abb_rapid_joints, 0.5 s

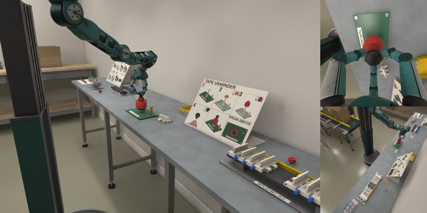R joints -36 52 37 34 -110 61, 461 347 150, 1 0 -100, 94 -33 1, 44, tips 0 -31 153, 26 15 153, -26 15 153. Torso joints 830. Base. Camera 160 -1123 517, 27 92 -30, 96 -28 0
MoveAbsJ [-35.9,51.8,37.2,34.1,-110.4,61.4], vmax, fine, tool0;
g_MoveTo 44.4;
Set_thumb [0.0,-30.8,152.6];
Set_index [26.1,15.1,152.8];
Set_middle [-26.5,15.3,153.0];
Set_torso [830.1];
Set_base [0.0,0.0,0.0];

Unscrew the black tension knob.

MoveAbsJ [-35.3,34.0,72.1,35.3,-87.6,119.4], vmax, fine, tool0;
g_MoveTo 49.3;
Set_thumb [0.0,-32.9,152.6];
Set_index [28.4,16.8,153.0];
Set_middle [-28.0,16.0,153.1];
